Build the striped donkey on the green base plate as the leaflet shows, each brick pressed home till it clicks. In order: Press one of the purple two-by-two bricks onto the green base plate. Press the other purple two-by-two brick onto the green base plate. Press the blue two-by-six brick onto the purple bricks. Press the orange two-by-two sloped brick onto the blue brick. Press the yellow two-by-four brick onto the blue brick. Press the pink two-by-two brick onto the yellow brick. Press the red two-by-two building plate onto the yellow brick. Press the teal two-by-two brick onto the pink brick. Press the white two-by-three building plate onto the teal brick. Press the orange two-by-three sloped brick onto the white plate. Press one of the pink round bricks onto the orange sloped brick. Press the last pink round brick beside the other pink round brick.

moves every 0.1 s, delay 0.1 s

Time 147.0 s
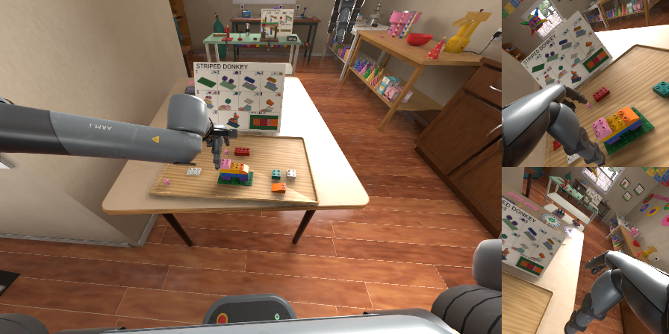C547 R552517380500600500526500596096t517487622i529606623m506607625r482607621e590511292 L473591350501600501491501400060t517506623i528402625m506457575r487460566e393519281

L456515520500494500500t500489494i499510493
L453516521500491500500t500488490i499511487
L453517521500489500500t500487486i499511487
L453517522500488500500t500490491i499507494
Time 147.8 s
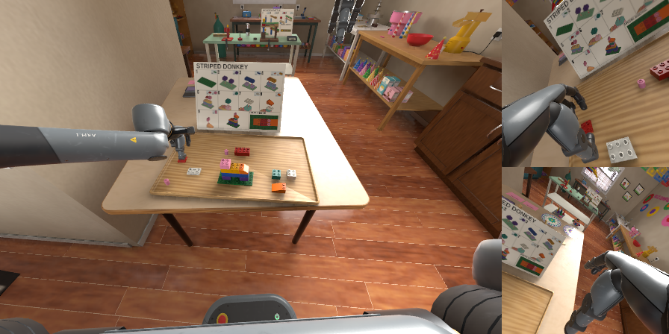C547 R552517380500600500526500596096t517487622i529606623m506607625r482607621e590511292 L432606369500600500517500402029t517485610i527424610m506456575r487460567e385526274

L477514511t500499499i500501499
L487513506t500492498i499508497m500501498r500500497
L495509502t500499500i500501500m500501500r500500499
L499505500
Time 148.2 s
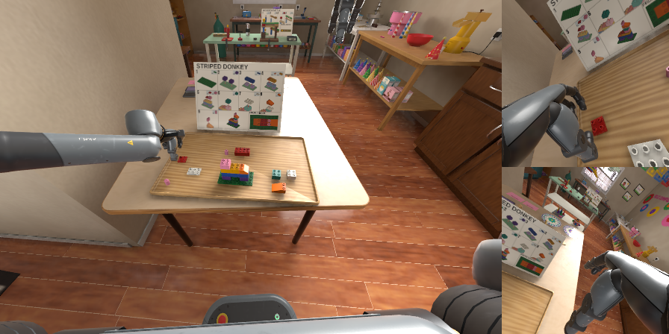C547 R552517380500600500526500596096t517487622i529606623m506607625r482607621e590511292 L425611372501600500518500402021t517480607i526429608m506456574r487460565e385529275

Lm500500501r500500501
Lr500500501
Li500499500
L501503501
L502509501
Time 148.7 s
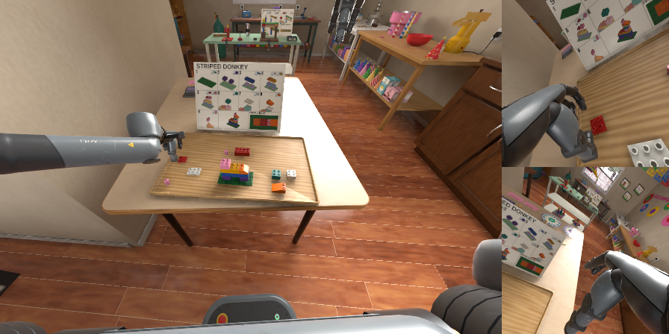C547 R552517380500600500527500596096t517487622i529606623m506607625r482607621e590511292 L425612372500600500518500402025t517482608i527425609m506456575r487460567e385530275

L503514501
L502516501
L501514501
L500512500500500501500
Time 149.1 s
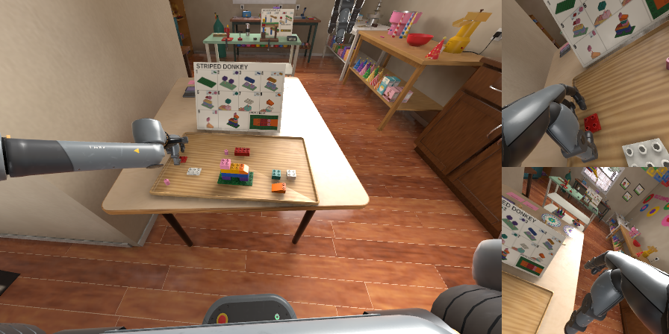C547 R552517380500600500526500596096t517487622i529606623m506607625r482607621e590511292 L426619372500600500518500402025t517482608i527425609m506456575r487460567e386533277

L500507499
L500503499500500500500
hold
hold
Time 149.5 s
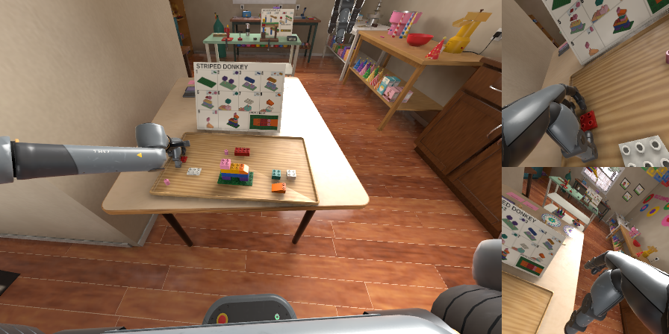C547 R552517380500600500526500596096t517487622i529606623m506607625r482607621e590511292 L426621372500600500518500402025t517482608i527425609m506456575r487460567e386534278

hold
Lt500495500i499505500
hold
Li499505500
Lt500497500i499505500
Li499505500
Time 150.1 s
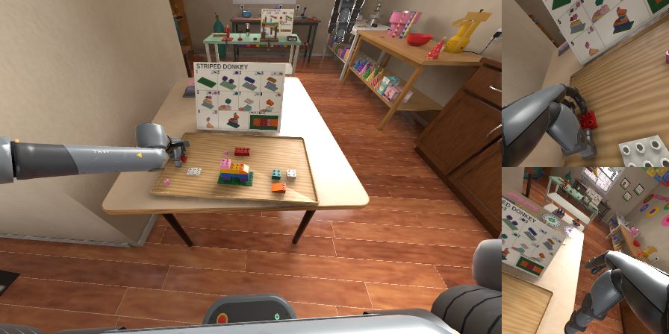C547 R552517380500600500526500596096t517487622i529606623m506607625r482607621e590511292 L426621372500600500518500402019t517478608i526430609m506456575r487460567e386534278

Li500505500
Lt500498500i500505500
Li500503500
Lt500499499i500502499m500500499
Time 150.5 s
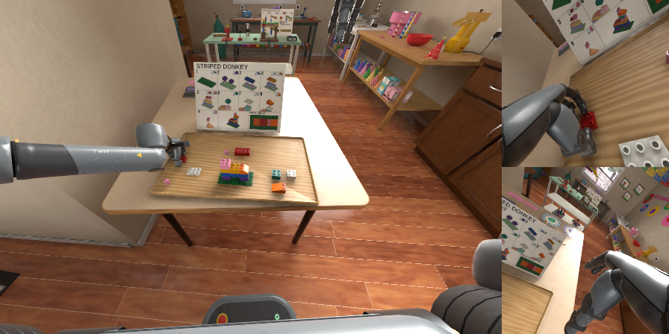C547 R552517380500600500526500596096t517487622i529606623m506607625r482607621e590511292 L426620372500600500518500402014t517476609i526435610m506456575r487460567e386534278

L500500500t501496498i500504498m500500497r500500497
Lt501494498i500506497
Lm500500497r500500497
L504498499t500493498i499508497m500500497r500500497
L510493496t500493497m500500497r500500497
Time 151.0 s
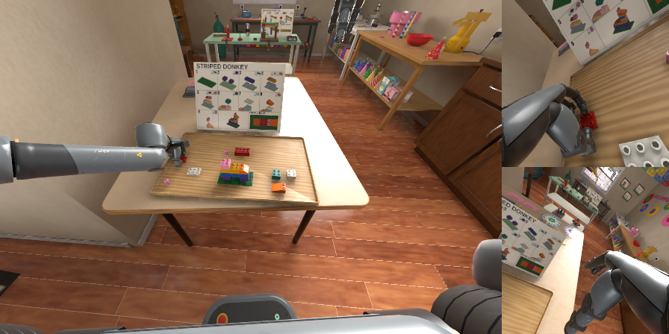C547 R552517380500600500526500596096t517487622i529606623m506607625r482607621e590511292 L426620372500600500518500402014t518476609i526435609m506456572r487460564e386533278

L520486492m500500497r500500497e503491501
L530480488e504488501
L538475484500501500500m500500497r500500497e505488502
L540474483500502500500e506488503
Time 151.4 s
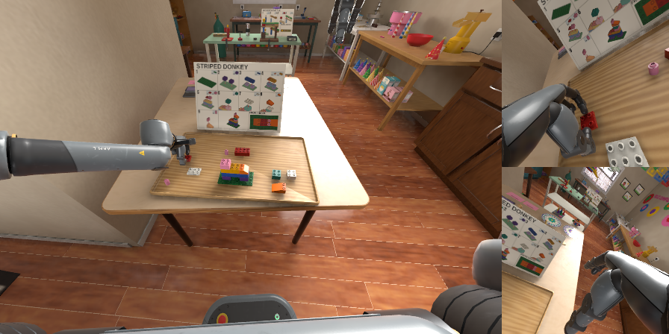C547 R552517380500600500527500596096t517487622i529606623m506607625r482607621e590511292 L436614368500600500518500402014t517476608i526435610m506456568r487460560e387529278

L542473483500503500500
L542473483499503500500m500500497r500499498
L542473483499503500500
L543473482499503500500e514485509
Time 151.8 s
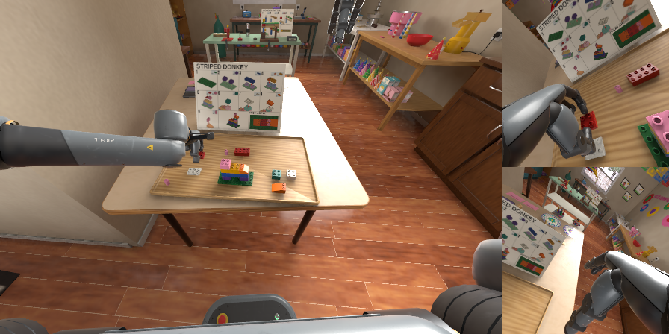C547 R552517380500600500526500596096t517487622i529606623m506607625r482607621e590511292 L454602361500600500514500401014t517476608i526434610m506456565r487459557e391524281

L544477482500503500500m500499499r500498499e517485511
L546484482500503500500e520489515
L543495482e521495517
L537505485499501500500e521499518
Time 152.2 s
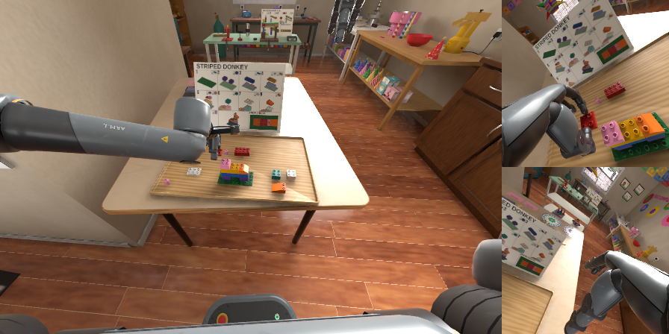C547 R552517380500600500526500596096t517487622i529606623m506607625r482607621e590511292 L473594353500600500510500401014t517476608i526434610m506455564r486457556e399520287

L527512488
L517515492500501500500
L507515496
L500513499
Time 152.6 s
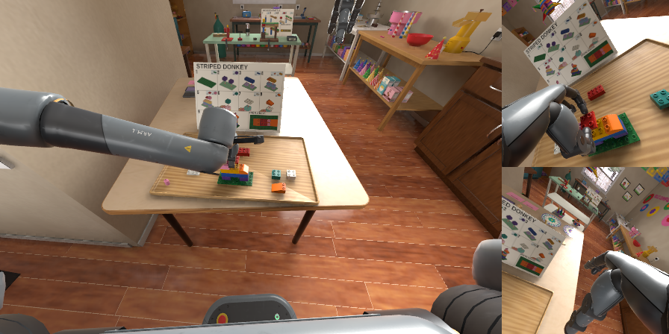C547 R552517380500600500526500596096t517487622i529606623m506607625r482607621e590511292 L484599348500600500509500400014t517476608i526434610m506455564r486457556e404522292

L497509499
hold
hold
hold
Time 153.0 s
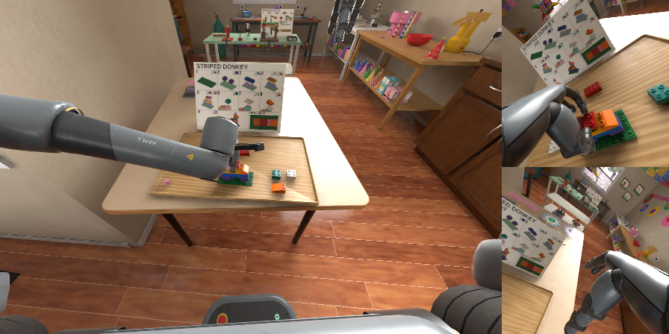C547 R552517380500600500526500596096t517487622i529606623m506607625r482607621e590511292 L483602348500600500509500400014t517475608i526434610m506455564r486457556e404523292

L499502501501500499500
L498504501503501498500
L498504500
L499503500
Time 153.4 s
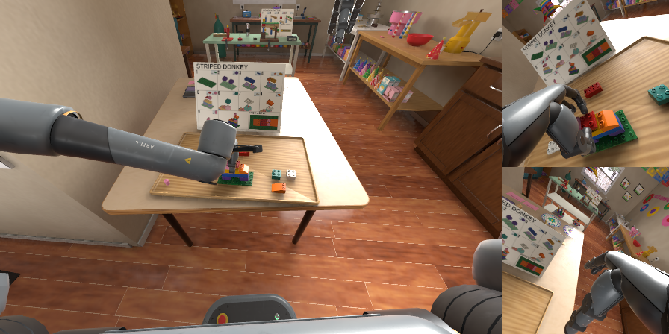C547 R552517380500600500526500596096t517487622i529606623m506607625r482607621e590511292 L483603348502600502508502400014t517475608i526434610m506455564r486457556e403524292

L500503500
L500503500
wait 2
L500504500t502490496i499513493m500500501r500501501
L500507500t503484494i499518490
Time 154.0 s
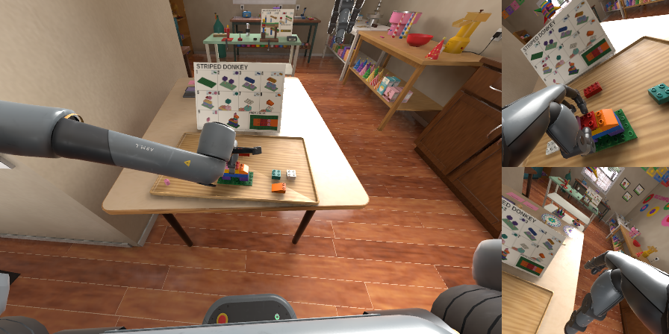C547 R552517380500600500526500596096t517487622i529606623m506607625r482607621e590511292 L483604349502600503508503400014t517475608i526434610m506455564r486457556e403525292

L500509500t503483493i499518489r500500501
L500511500
L500511500m500500499r500499500
L499513500
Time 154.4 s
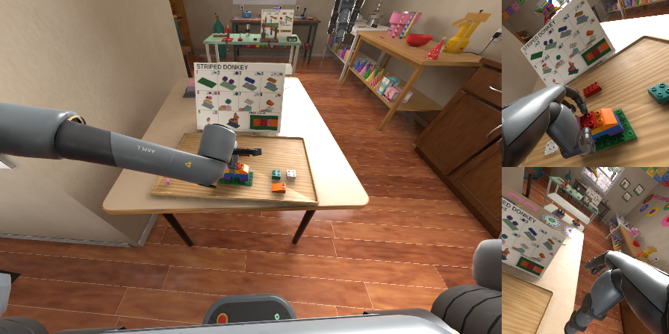C547 R552517380500600500526500596096t517487622i529606623m506607625r482607621e590511292 L483605349502600503508503400014t517475608i526434609m506455564r486457557e403526293

L499513500
L499512500
L499508500e502499501
L499504500i499518491r500500499
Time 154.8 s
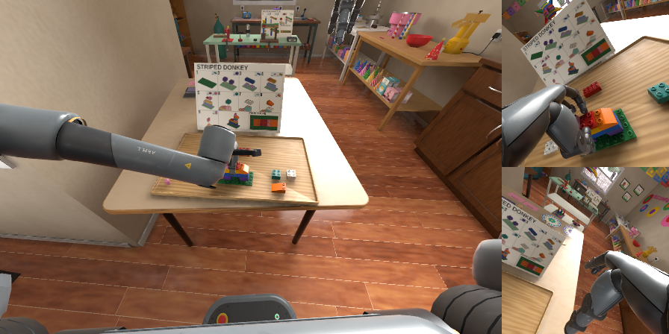C547 R552517380500600500526500596096t517487622i529606623m506607625r482607621e590512293 L483605349502600504508503400014t517475607i526434609m506455563r486457557e403526293

L500503500
hold
hold
Lt501491497i499510496
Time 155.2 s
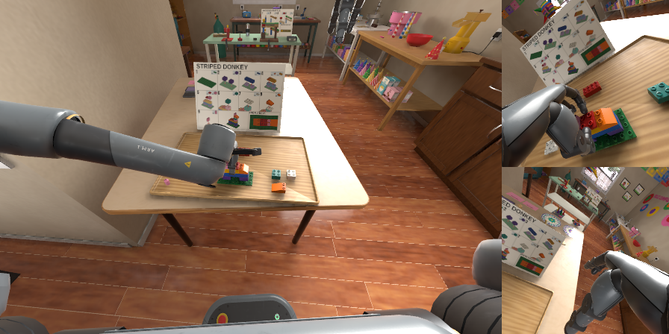C547 R552517380500600500527500596096t517487622i529606623m506607625r482607621e590511292 L483605349502600503508503400014t517475608i526434609m506455563r486457556e403525292

Lt500500499i500501500
Lt500501500i500499500
Lt500502500i500498500
Lt500503500i500497500
Lt500504500i500496500
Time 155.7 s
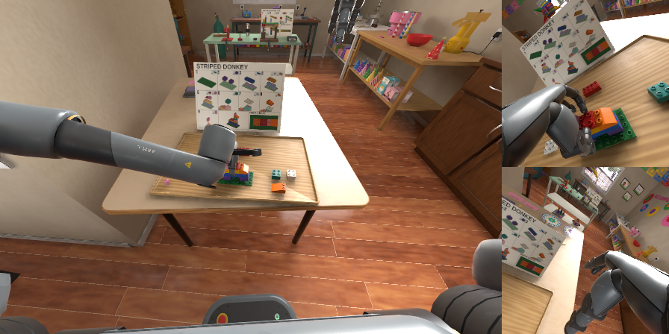C547 R552517380500600500526500596096t517487622i529606623m506607625r482607621e590511292 L483605349502600503508503400017t516477608i526432609m506455563r486457556e403525292

Lt501507500i501492500m500501505r500502504
L499501499t501504500i501494500m500501506r500503506
Lm500500511r500502507
Lm500500510r500501506
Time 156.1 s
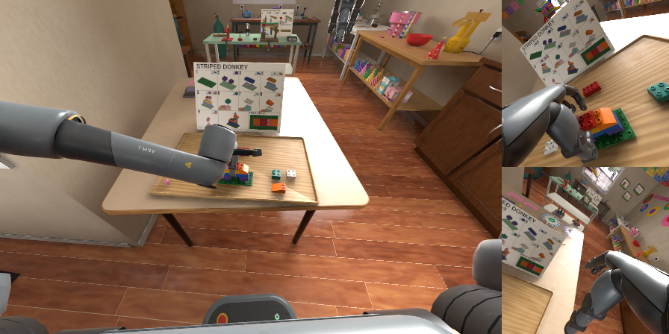C547 R552517380500600500526500596096t517487622i529606623m506607625r482607621e590511292 L483605349502600503508503400025t517483608i527425609m506457569r487460562e403525293

L500498500m500498509r500500505
L501491501m500499508
L511487502m500499506
L527488502m500501500
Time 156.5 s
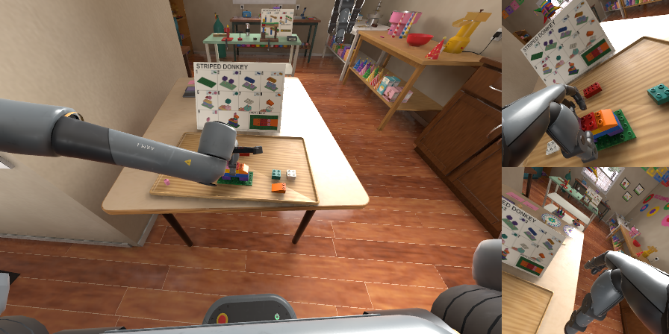C547 R552517380500600500527500596096t517487622i529606623m506607625r482607621e590511292 L485601349502600503508502400026t517483607i527425609m506456579r487460566e404524293

L541497501499501501500m500500496e534497519
L548505502499502501500e542501522
L549510503499502501500e544506521
L546512503e543510518
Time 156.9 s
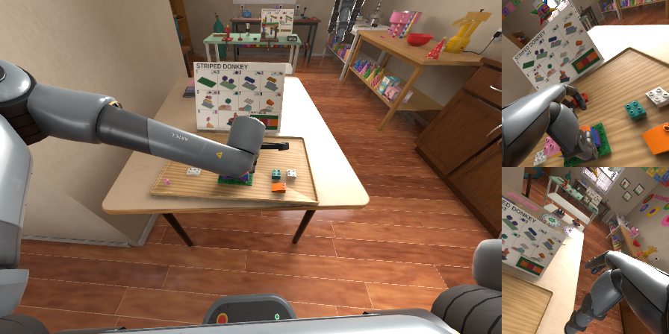C547 R552517380500600500527500596096t517487622i529606623m506607625r482607621e590511292 L501602349501600501506501400026t517483607i527425609m506456575r487460566e416523299

L540513502499501500500e539512514
L533513502e530510509
L523512501
L512511500
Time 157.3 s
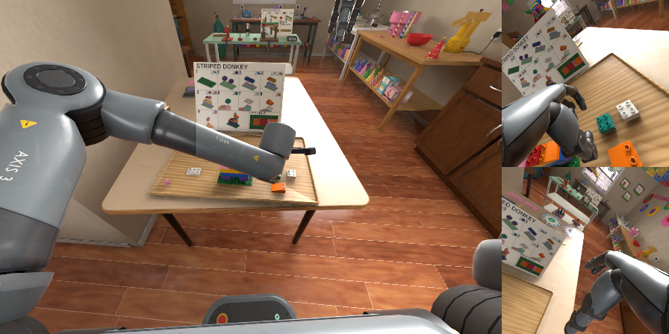C547 R552517380500600500527500596096t517487622i529606623m506607625r482607621e590511292 L518608350500600500505500400026t517483607i527425609m506456575r487460566e435528306

L504509500
hold
hold
hold
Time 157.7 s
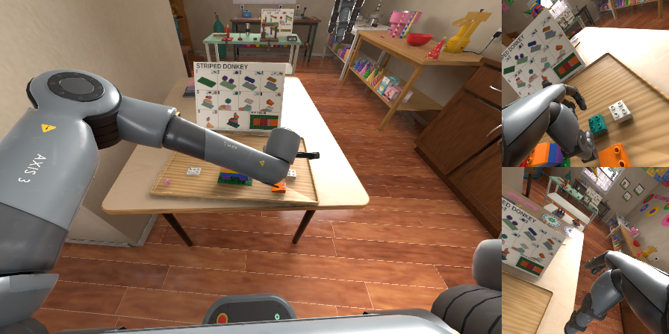C547 R552517380500600500527500596096t517487622i529606623m506607625r482607621e590511292 L520610350500600500505500400026t517483607i527425609m506456575r487460566e436530306

L501506501
L503512502
L502515502
L501515500501500500500
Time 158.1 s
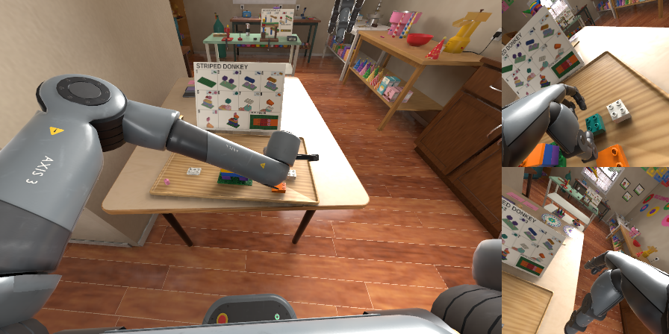C547 R552517380500600500526500596096t517487622i529606623m506607625r482607621e590511292 L520614351500600500505500400026t517483607i527425609m506456575r487460566e438533307

L500512500
L500509500
hold
hold
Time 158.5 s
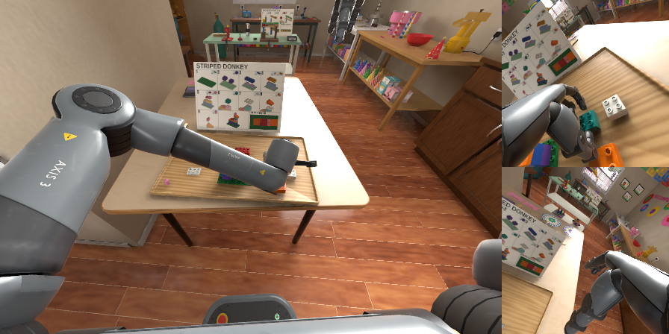C547 R552517380500600500526500596096t517487622i529606623m506607625r482607621e590511292 L520619351500600501506501400026t517483607i527425609m506456575r487460566e438535308

hold
Lt500497500i500503500
L500500500t500495500i500505500
hold
Li500505500
Lt500498500i500505500
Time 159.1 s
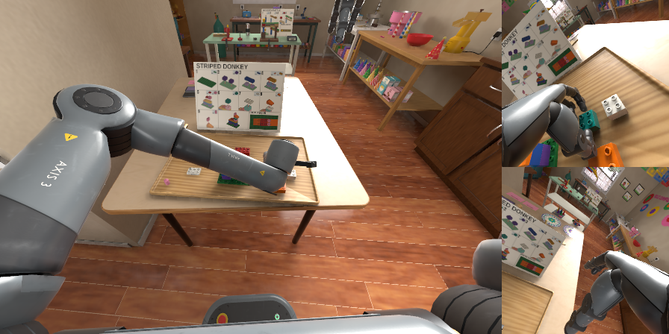C547 R552517380500600500526500596096t517487622i529606623m506607625r482607621e590511292 L520619351500600501505501400019t517478607i526430609m506456575r487460566e438535308

Li500505500
Lt500501500i500501500
Lt501497499i500504498m500501498r500500499
Lt501491498i499508496m500500497r500500497
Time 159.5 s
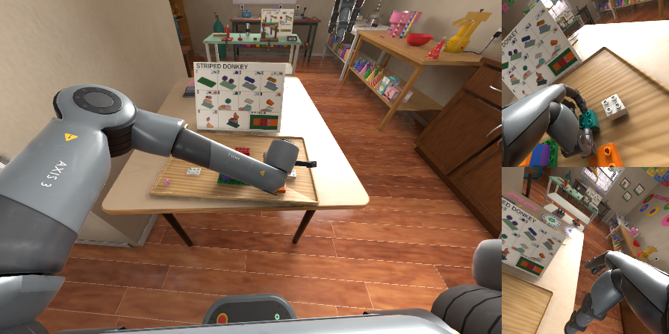C547 R552517380500600500526500596096t517487622i529606623m506607625r482607621e590511292 L520619351500600501505501400018t517478608i526433609m506456575r487460566e438535308

Lt501487496i499512494
L500499500m500500497r500500497
L499492499t502486495i499514494m500500497r500500497
L497483499t502487496m500500497e497488498
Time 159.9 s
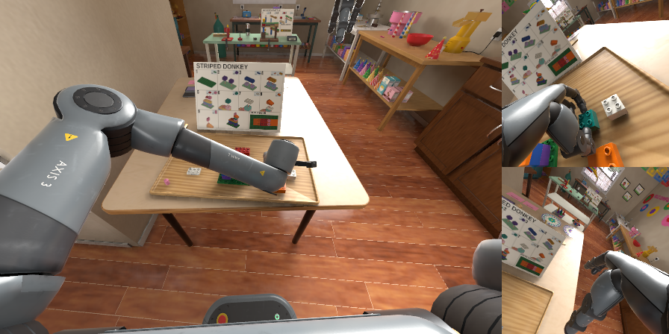C547 R552517380500600500526500596096t517487622i529606623m506607625r482607621e590511292 L520618351500600501505501400015t517476607i526434608m506456572r487460563e438535307

L487476499m500500497r500500497e487481495
L475472499m500500497r500500497
L464473499500499500500
L457476499t502487495m500500497r500499497
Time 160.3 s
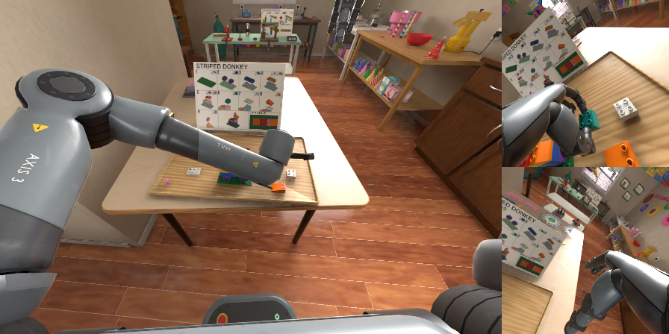C547 R552517380500600500527500596096t517487622i529606623m506607625r482607621e590511292 L515609351500600501505501400014t517476608i526434609m506456568r487459560e431529305

L454478498499498501500e460483482
L455479498e461483479
L456480498m500499498r500499499e462487477
L457482498500499500500e464490475
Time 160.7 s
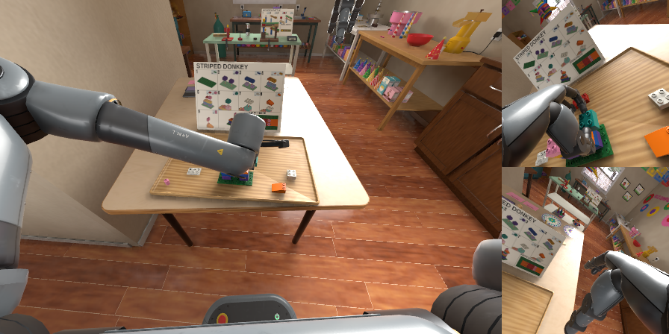C547 R552517380500600500526500596096t517487622i529606623m506607625r482607621e590511292 L496599350500600501508501400014t517475608i526434609m506456565r487459557e414522298

L461485499
L467489499
L476496499
L484502500
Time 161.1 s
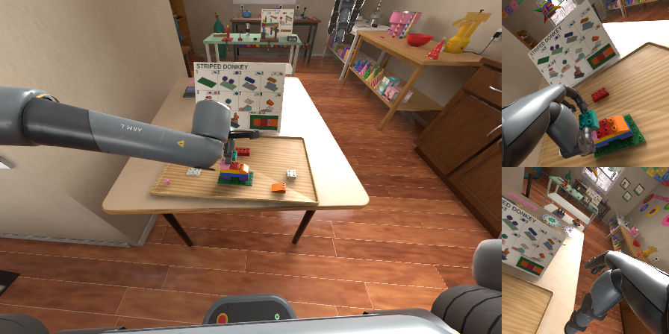C547 R552517380500600500526500596096t517487622i529606623m506607625r482607621e590511292 L478593350500600501508501400015t517475608i526434609m506455564r486458556e399519286

L491507500
L496508500
L499506500
hold
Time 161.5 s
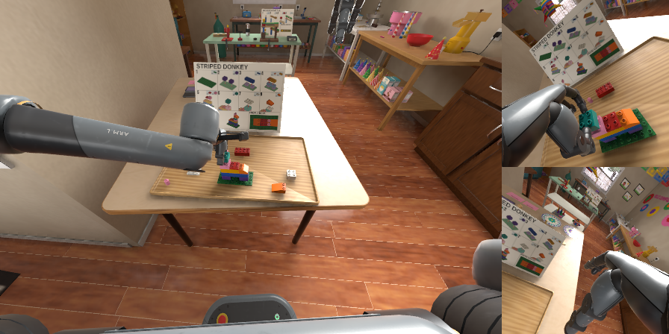C547 R552517380500600500526500596096t517487622i529606623m506607625r482607621e590511292 L474595349500600501508501400015t517475608i526434609m506455564r486458556e397521285

hold
hold
L500501499499497500500
L500503499499496500500
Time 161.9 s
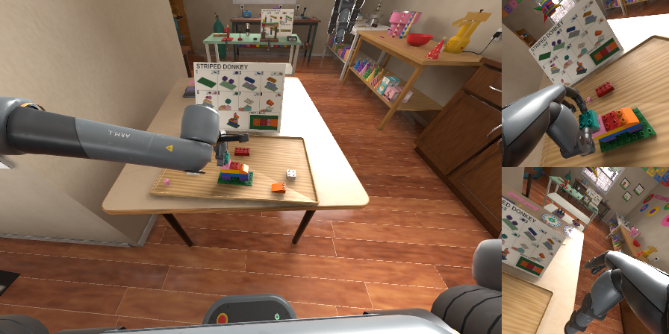C547 R552517380500600500526500596096t517487622i529606623m506607625r482607621e590511292 L474596349500600501509501400015t517475608i526434609m506455564r486458556e397521286

L500503500
L500503500500499500500
L500503500
L500503500
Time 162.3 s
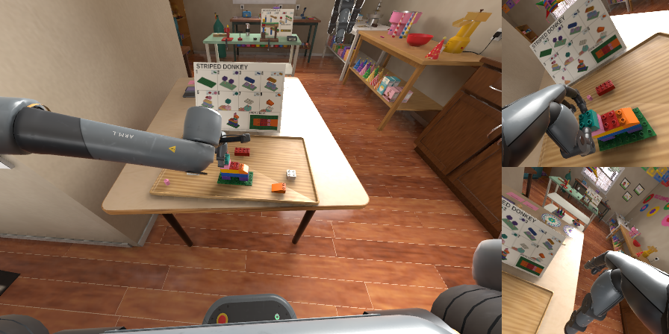C547 R552517380500600500526500596096t517487622i529606623m506607625r482607621e590511292 L474597349500600500512500401015t517475608i526434609m506455564r486458556e398521286

hold
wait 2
L500504499t503485494i499517491r500499500
L500507499t503484494
L500509500
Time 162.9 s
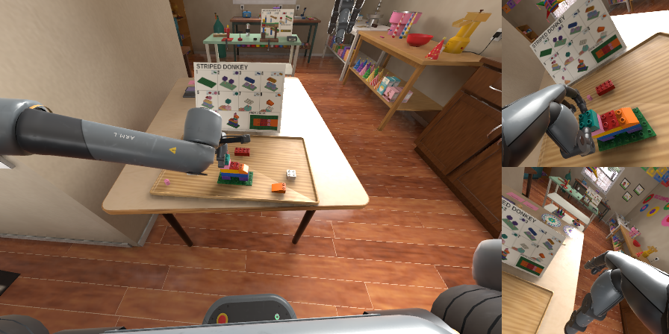C547 R552517380500600500526500596096t517487622i529606623m506607625r482607621e590511292 L474597350500600500513500401015t516475607i526433609m506455564r486457556e398522287

L500511500
L500513500e501501502
L500513499
hold
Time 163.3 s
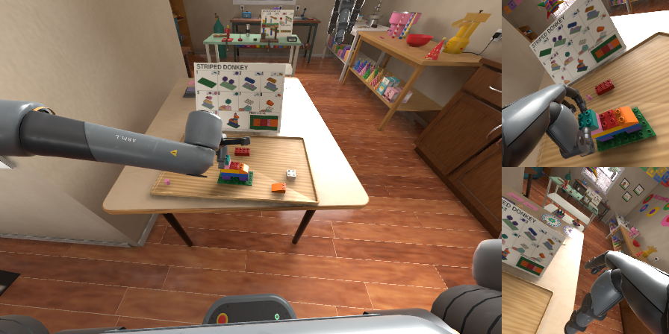C547 R552517380500600500527500596096t517487622i529606623m506607625r482607621e590511293 L475599350501600501512501401015t516475607i526433609m506455564r486457556e398522288

hold
L499506500
L499501500
hold
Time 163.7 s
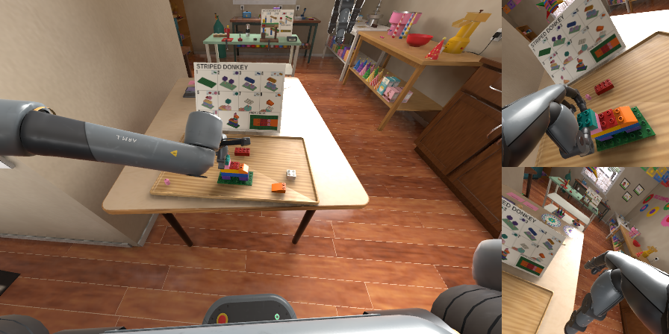C547 R552517380500600500527500596096t517487622i529606623m506607625r482607621e590511292 L475599349500600500512500401015t515475607i526433609m506455564r486457556e398522287

L500501499
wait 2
L500501500t502488496i499513494
Lt501496499i500505499
Lt500501500i500499500
Lt500502500
Lt500503500i500498500
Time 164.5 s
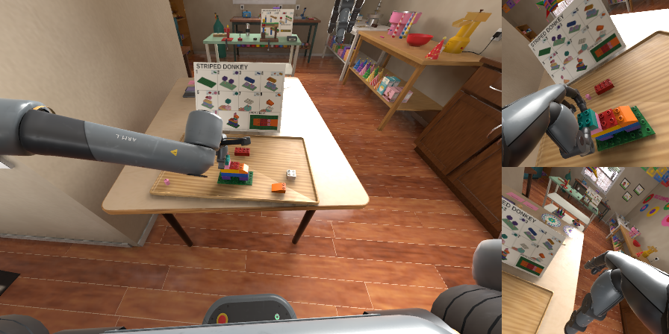C547 R552517380500600500526500596096t517487622i529606623m506607625r482607621e590511292 L475599349500600500513500401016t516476607i526432609m506455564r486457556e398522287

Lt500503500i500498500
Lt501506500i501494500m500500502r500501502
Li501493500m500501505r500501505
Li500495500m500502507r500501505
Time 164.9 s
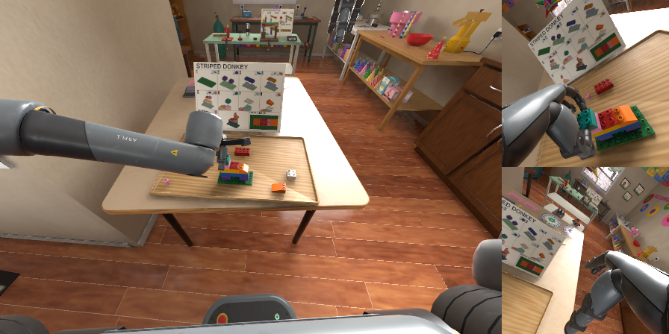C547 R552517380500600500526500596096t517487622i529606623m506607625r482607621e590511292 L475599349500600500512500401023t516481607i526428609m506455565r486457557e398522287

Lt501501500m500501508r500501505
L500498500r500501505
L499490500m500500504r500501504
L497482500m500500502r500501503
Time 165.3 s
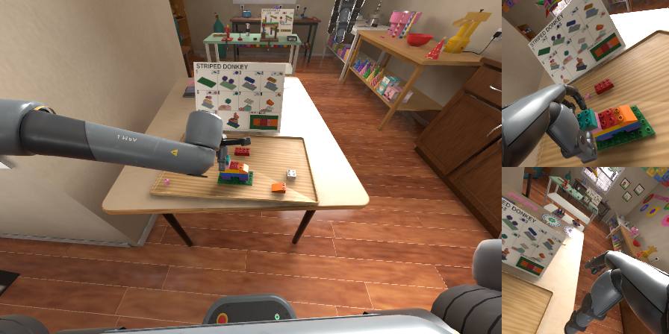C547 R552517380500600500526500596096t517487622i529606623m506607625r482607621e590511292 L474598349500600500513500401026t517483607i527425609m506456573r487459564e398521287

L486477502
L472479505
L461498507500501500500r500500501e478501476
L456519509e479508479
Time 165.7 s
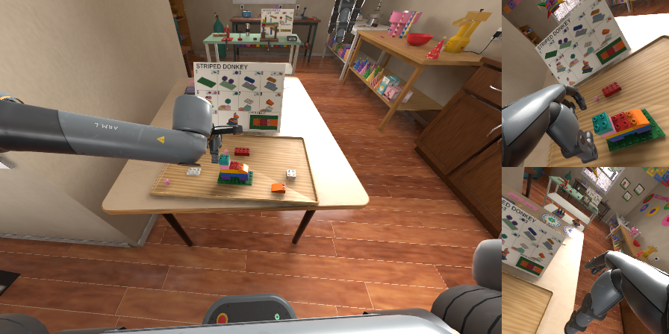C547 R552517380500600500526500596096t517487622i529606623m506607625r482607621e590511292 L466590351500600500512500401026t517483607i527425609m506456575r487460566e391519279

L457531509
L460533508
L467531506500501500500
L475527504
